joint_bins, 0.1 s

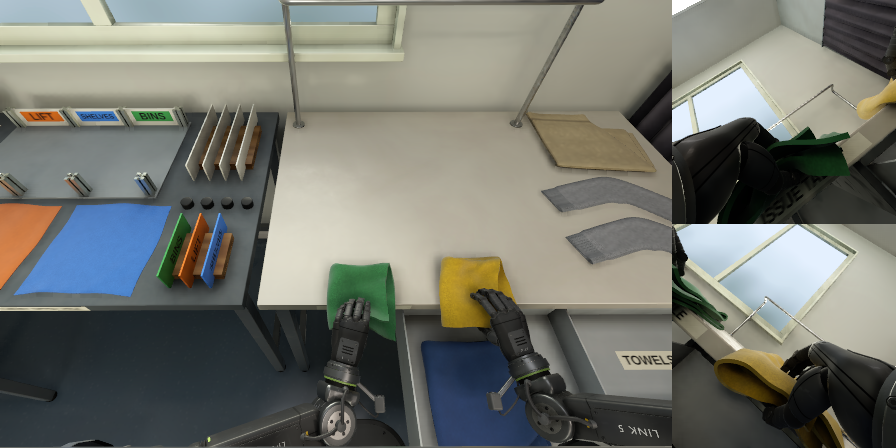R joints 20 70 -94 103 -92 -69 149, 369 -293 782, 76 20 -62, 60 16 79, 44, tips 13 11 105, 18 68 105, 3 68 105, -10 68 102, -23 66 91. L joints 1 15 -72 88 -109 -62 117, 367 -58 796, 88 -24 -40, -39 11 -92, 8, tips 13 -24 105, 18 -44 106, 4 -45 107, -11 -42 104, -23 -40 92. Torso joints 731. Base. Head 0 53. Camera 125 -2 1393, 60 0 -80, 0 -100 0

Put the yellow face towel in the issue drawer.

128 128 128 128 128 127 128 114 128 129 128 128 127 128 128 127 128 128 127 128 128 126 128 128 128 128 128 128 128 128 1 128 128 128 128 128 128 128 128 128 128 128 128 128 128 128 128 128 128 128 128 128
